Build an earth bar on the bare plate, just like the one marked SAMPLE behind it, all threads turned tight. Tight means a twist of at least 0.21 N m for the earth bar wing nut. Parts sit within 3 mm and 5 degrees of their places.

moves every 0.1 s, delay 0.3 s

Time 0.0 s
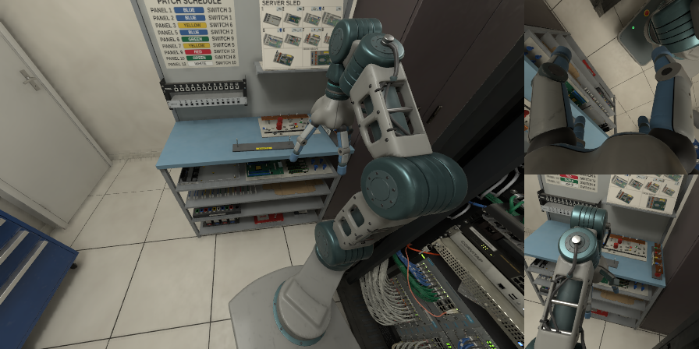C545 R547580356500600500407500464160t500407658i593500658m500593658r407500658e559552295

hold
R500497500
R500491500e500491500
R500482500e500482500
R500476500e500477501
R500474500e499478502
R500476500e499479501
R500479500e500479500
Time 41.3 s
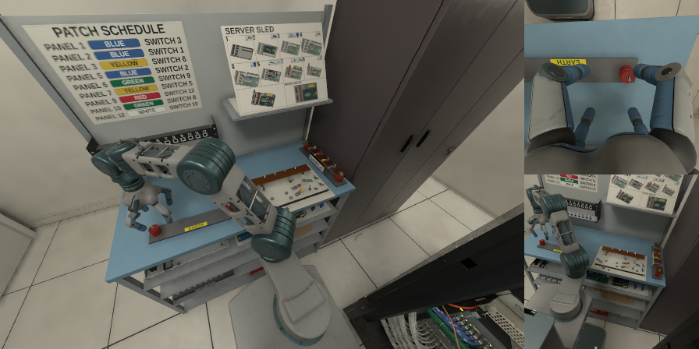C545 R408641341500600500409500542100t500441658i559500658m500559657r441500657e476563320

R559500535
R559500536
R559500536500499500500
R558500536e536498508
R559500536e533500508
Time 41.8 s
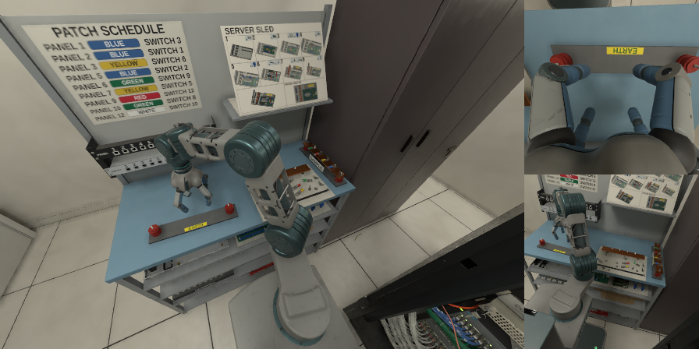C545 R439640360500600500409500541100t500441658i559500658m500559657r441500657e500556325

R559500535500500499500e530500507
R558500535500499499500
R558499535
R559500536
R558500536
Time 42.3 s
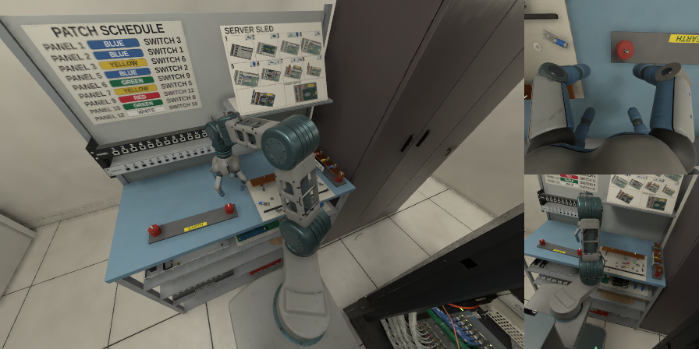C545 R474640381500600500408500540100t500441658i559500658m500559657r441500657e522555330

R558500536
R558500536
R559500535
R558500535
R548505529501499500500
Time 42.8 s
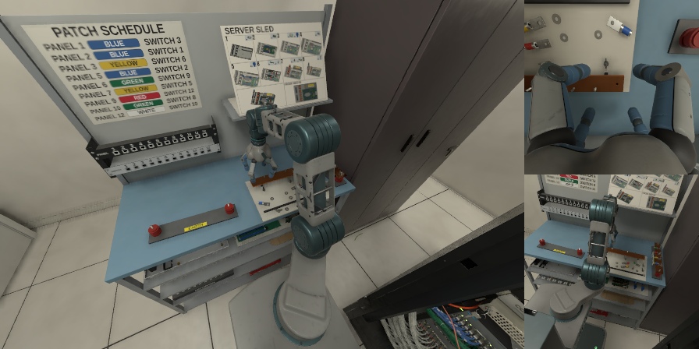C545 R505640400500600500408500539100t500441658i559500658m500559657r441500657e534557337

R530514519
R514514509
R504507503
hold
hold
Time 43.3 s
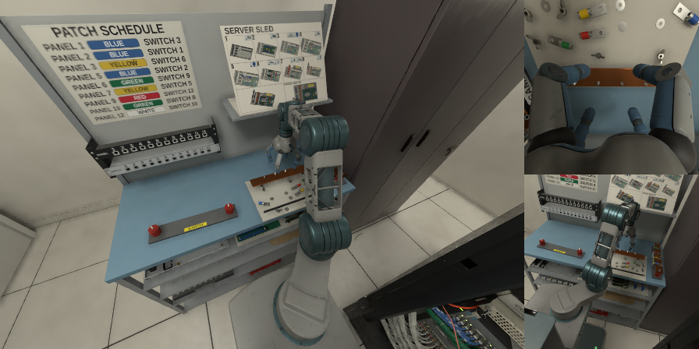C545 R528643414499600500407499538100t500441658i559500658m500559657r441500657e540561345

hold
hold
hold
hold
R499515499
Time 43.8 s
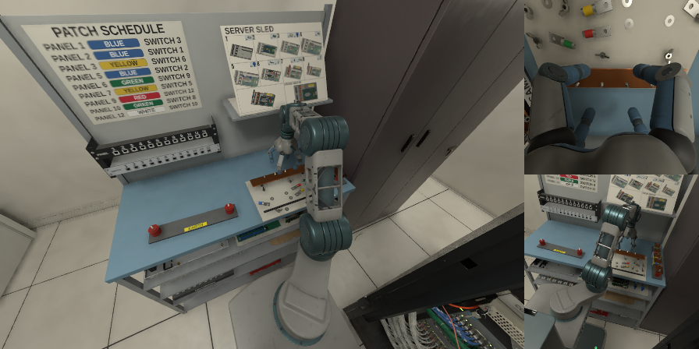C545 R529645415500600500408500538100t500441658i559500658m500559657r441500657e541562346

R499530499
R500534500
R500529500
R500522499
R500516500
R500509500
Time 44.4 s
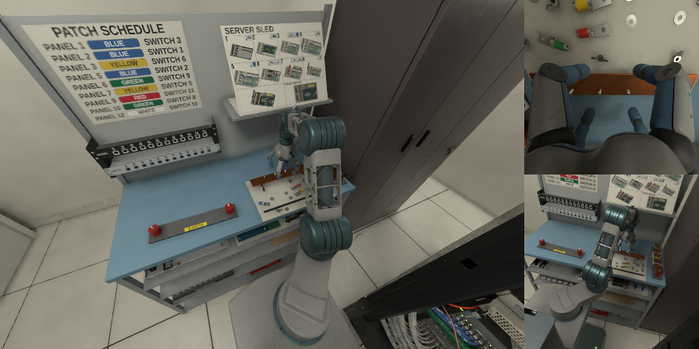C545 R529655415500600500408500538100t500441658i559500658m500559657r441500657e540564348

R500505500
hold
R500501500
hold
hold
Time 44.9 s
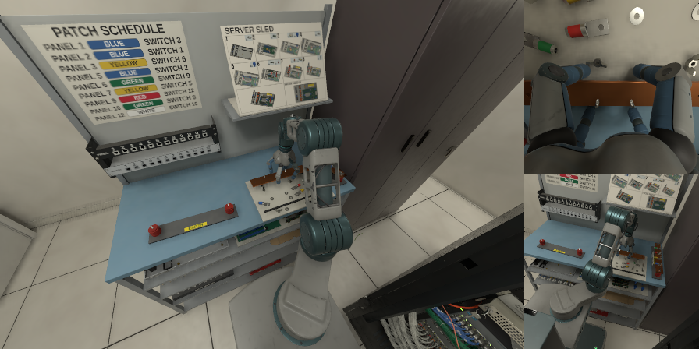C545 R529662415500600500408500538100t500441658i559500658m500559657r441500657e540565350

Rt500506500i494500500m500494500r506500500
Rt500512500i488500500m500488500r512500500
Rt500512500i488500500m500488500r512500500
Rt500512500i488500500m500488500r512500500
Rt500512500i488500500m500488500r512500500
Rt500500499i488500500m500501500r508500500
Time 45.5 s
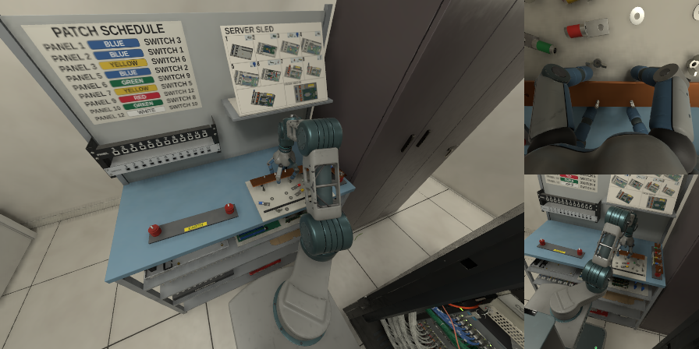C545 R529663415500600500408500538081t500450658i550500658m500551657r449500657e540566350

Rt500505498i493500498m500492498r507500498
Rt500514495i480500493m500477493r522500493
Rt500524492i467500486m500464486r535500486
Rt500525492i464500485m500462485r538500485
Rr537500485
hold
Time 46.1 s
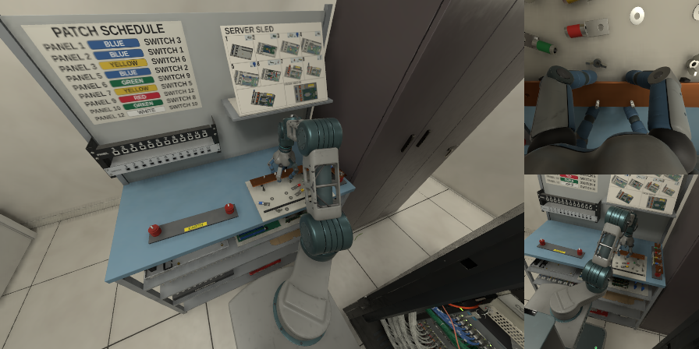C545 R529663415500600500408500538072t500455657i544500658m500546657r454500658e540566350

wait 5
R500496500
R500490500
R500475500e504496492
R499459499
R494449495500501500500
R486453490
R471470480
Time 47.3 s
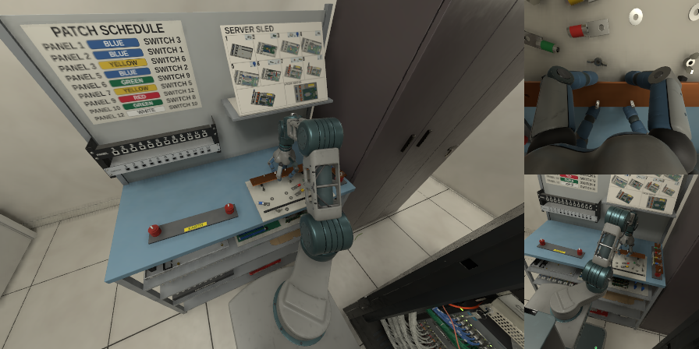C545 R529657414500600500408500538069t500457656i543500657m500545657r456500657e541564347

R459486471
R452495467
R452497467
R454498467
R454498467
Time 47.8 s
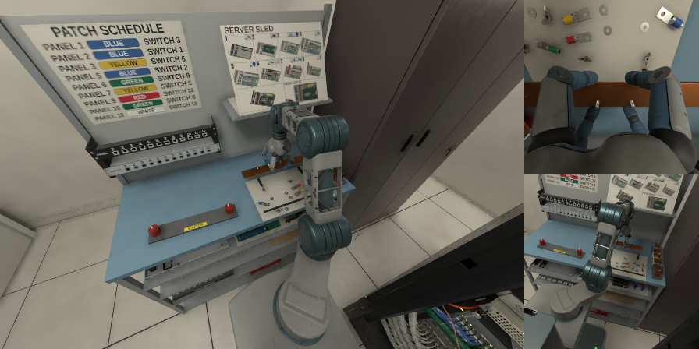C545 R518642407500600500408500539069t500457656i543500657m500545657r456500657e537558339

R453497467499501500500
R453497467
R453497467
R453497467500500501500
R453497467
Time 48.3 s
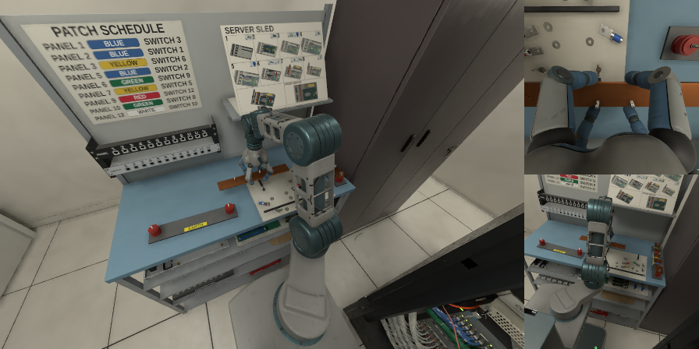C545 R493642389501600500408500540069t500457656i543500657m500545657r456500657e529555330

R453497467
R454497467500501500500e480501497
R454497467t500523493m499464486
R454497467m499464486
R453497467m499464486
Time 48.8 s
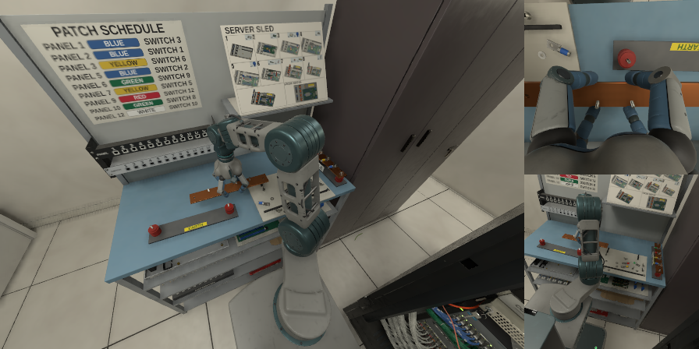C545 R468642372500600500409500540069t500457656i543500657m500545657r456500657e518554325

R453498467m499464486
R456499469m499464486
R467506477m499464486
R481512487m498464486
R494508495m498464486
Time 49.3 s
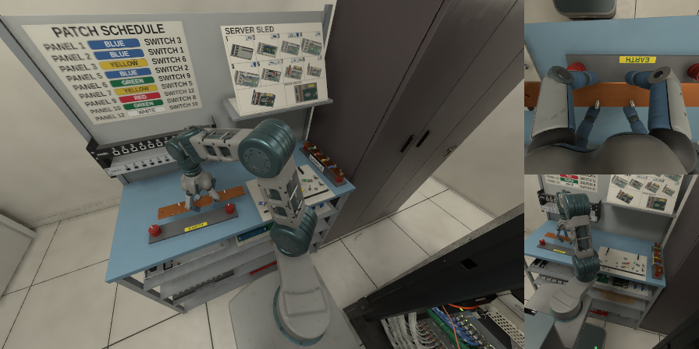C545 R440642352501600500409501541069t500457656i543500657m500545657r456500657e500556322

R500501499m498464486
Ri465501485m498464486
Rm498464486
R500497500499500501500i465501485m498464486
Ri465501485m498464486r537501485
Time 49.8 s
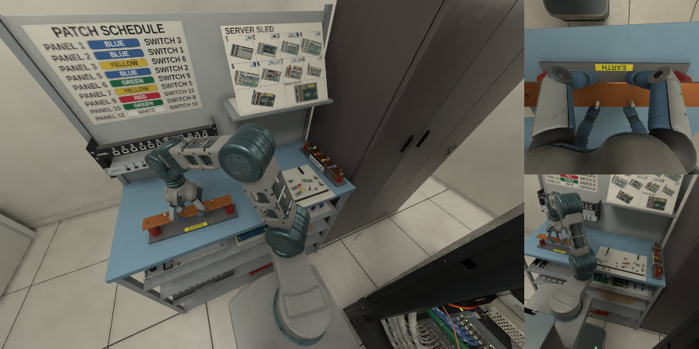C545 R433646347501600500409501541069t500457656i543500657m500545657r456500657e496557322

Ri465501485m498464486r537501485
Ri465501485m498464486r537501485
Ri465501485m498464486r537501485
Ri465501485m498464486r537501485
Ri465501485m498463486r537501485
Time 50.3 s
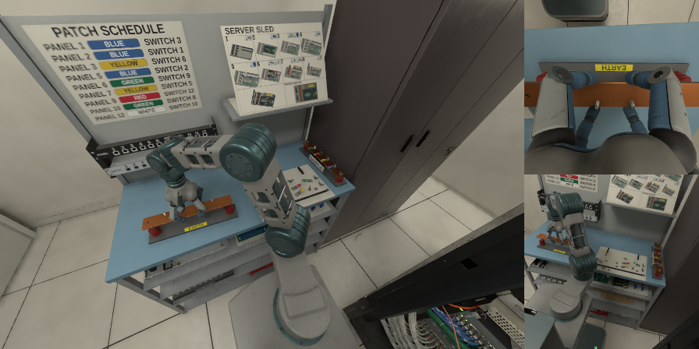C545 R433646347500600499409500541069t500457656i543500657m500545657r456500657e496557322

R501501499i465501485m498463486r537501485
R501505499t500522493i465501485m498464486r537501485
R501506499i465501485m498464486r537501485
R501505500i465501485m498464486r537501485
R501505500i465501485m498464486r537501485
R501504500i465501485m498464486r537501485
R500501500i464501485m498464486r537501485
Ri464501485m498464486r537501485
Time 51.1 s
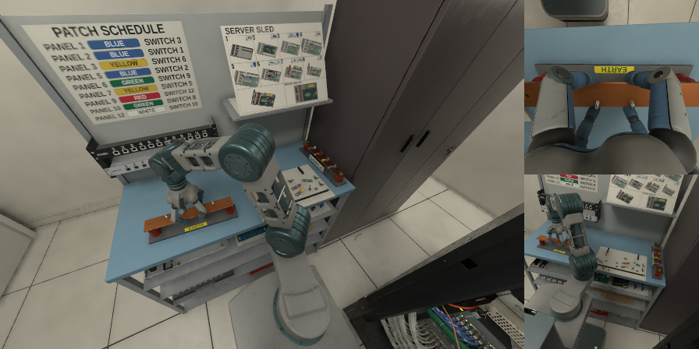C545 R433650347500600500409500541069t500457656i543500657m500545657r456500657e495558323

Ri465501485m498464486r537501485
Ri465501485m498464486r537501485
R500498499i465501485m498464486r537501485
R500501500i464501485m498464486r537501485
R500505500i464501485m498464486r537501485
R501506500i464501485m498464486r537501485
R501504500i464501485m497464486r537501485
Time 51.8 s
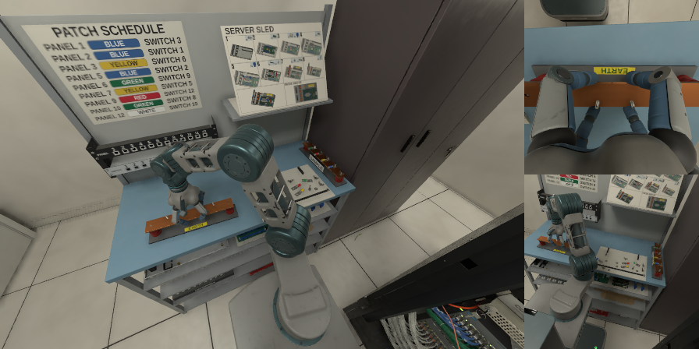C545 R433652347500600500409500541069t500457656i543500657m500545657r456500657e494558323

R501503500i464501485m497464486r537501485
R500502500i464501485m497464486r537501485
Rt500522494i464501485m497464486r537501485
Ri464501485m497464486r537501485
R500500500500500500500i464501485m497464486r537501485
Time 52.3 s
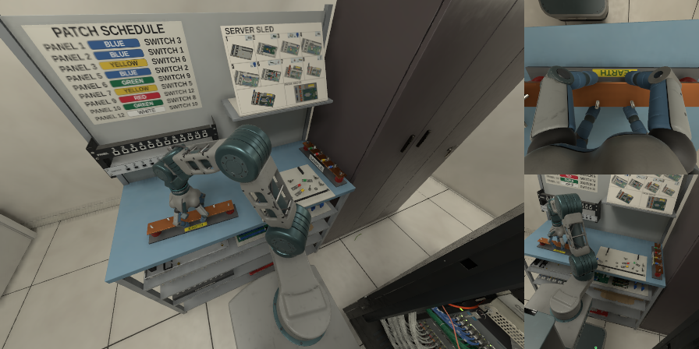C545 R433656347500600500409500541069t500456656i543500657m500545657r456500657e493559324

Rm497464485r537501484
R500502500t500518495i470501488m497469489r531501488
Rt500511499i481501497m498474494r519501497
Rt500493504i518501505m498501504r483501505
Rt500468505i558500496m499525505r441500495
Rt500456501i575500483m500546500r425500482
Rt500461497i558500482r443500483
Rr470500485
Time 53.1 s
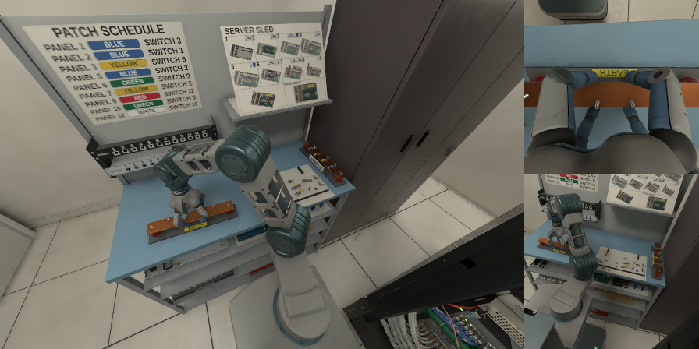C545 R433656347499600500409500542074t500453659i549500660m500546659r451500660e493559324

Rt500491497i514500490m500513496r485500490
Ri510500492m500506498r490500492
R500499500t500504499m500496499
R500494500t500511500m500489500
R500488500t500512500m500488500
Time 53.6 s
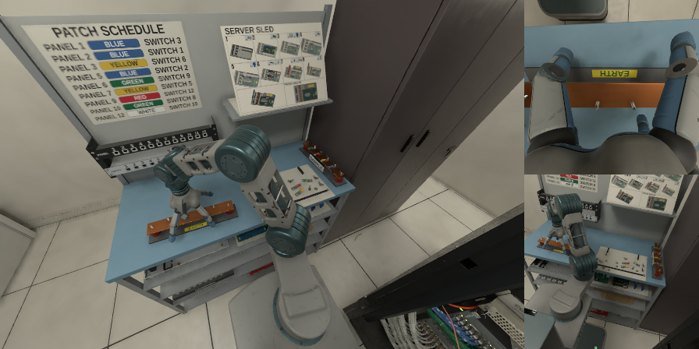C545 R433656347500600500409500541160t500409658i616500644m500590659r382500643e493559324

R501479500t500511500m500489500
R502473500t500511500m500489500
R512470503t500511500m500489500
R525472508t500511500m500489500
R545482516500502500500t500511500m500490500
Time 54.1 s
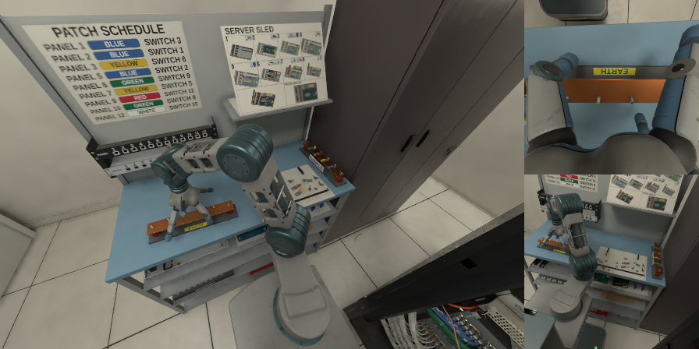C545 R433651347500600500409500541141t500420658i624500638m500580658r376500638e495558323

R561493521500504499500t500511500m500490500
R570499523500506499500t500511500m500489500
R571500523500508500500t500511500m500489500
R570500523500510500500t500512500m500489500
R569500524500512499500t500512500m500488500
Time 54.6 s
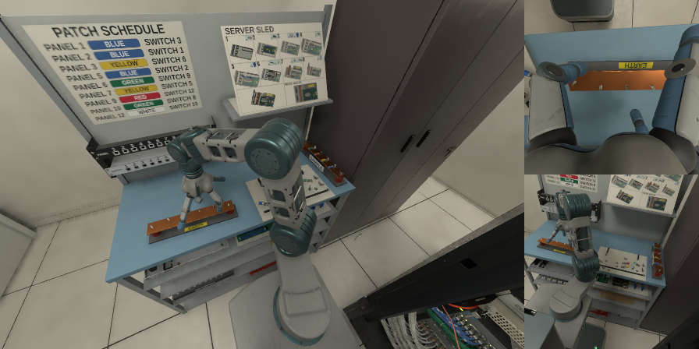C545 R451640353500600500410500544109t500437658i624500638m500565658r376500638e512553321

R569500524500513499500t500512500m500488500
R569500523500513499500t500513499m500487499e533500492
R570500523500513499500t500513499m500487499e530500494
R570499523500513499500t500513500m500487500
R569499523500511499500t500512500m500488500
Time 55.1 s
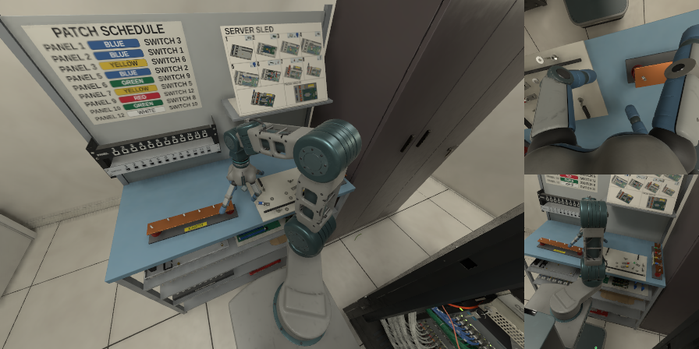C545 R488640366499600500420499560075t500455658i624500638m500549658r376500638e535551316

R569500523500510499500t500511500m500488500
R569501524500507500500t500512500m500487500
R566502522500505500500t500507500m500488500
R549509516t500505500m500489500
R528515509t500503500m500494500
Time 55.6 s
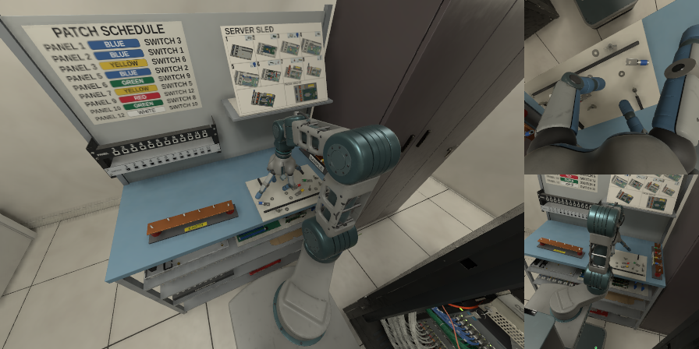C545 R529640379500600500436500577035t500475657i624500638m500530658r376500638e550551315

R511511505t500502499m500497498
Rt500507497i498500501m500491495r502500502
Rt500502499i500500499m500496498r501500500
Rt500505498i498500502m500491497r502500502
Rt500507497i494500505m500488495r505500504
